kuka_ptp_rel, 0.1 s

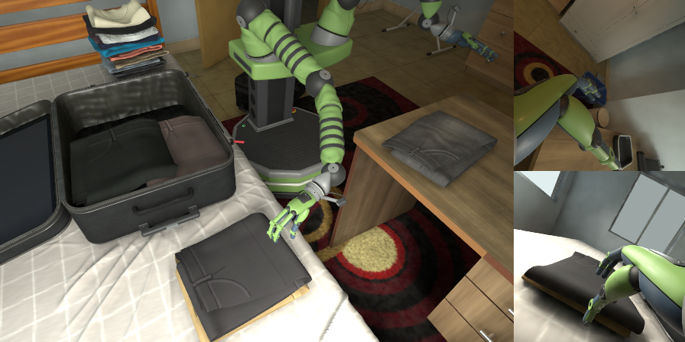R joints -13 118 -109 51 -154 -45 -80, 803 -495 59, 17 -55 -82, 10 -81 57, 80, tips 15 -7 144, 23 89 144, 6 88 144. L joints -4 26 -37 137 5 -58 104, 602 495 351, 99 -6 -11, -1 -90 43, 118, tips 15 27 141, 23 -110 144, 6 -110 144. Torso joints 378. Camera 1287 -835 935, -63 32 -71, 46 89 0

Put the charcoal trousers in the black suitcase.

R: PTP_REL {A1 0.67, A2 -0.05, A3 0.45, A4 -1.21, A5 -1.27, A6 -0.34, A7 1.20}
R: GRIP(80.2)
L: PTP_REL {A1 0.04, A2 0.08, A3 0.02, A4 -0.01, A5 -0.02, A6 -0.06, A7 0.05}
